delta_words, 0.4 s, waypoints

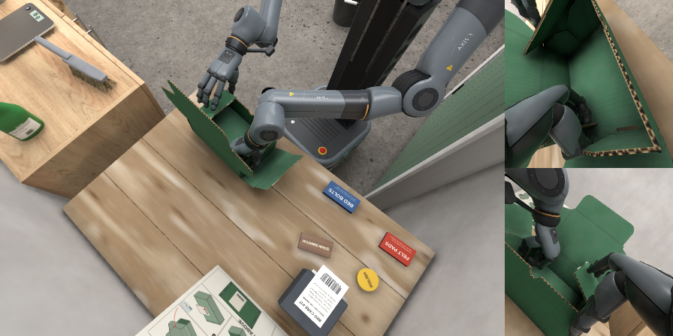R -108 661 462, -26 87 -42, -47 -50 -73, 95, tips 17 -10 123, 28 100 126, 6 103 125, -18 103 121. L -32 751 282, 14 92 -37, 91 -27 -32, 0, tips 13 -29 109, 24 -42 101, 6 -45 64, -14 -43 56. Base. Camera 754, -2 94 34, 100 2 0

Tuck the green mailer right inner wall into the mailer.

R right 2 down 9 near 5 tipaway 1 ccw 4 tipright 2 close 9t500499500i499490500m500488500r501486500 L right 3 down 17 tipright 1t506476489i499506500m500501500r500500500 B500500500
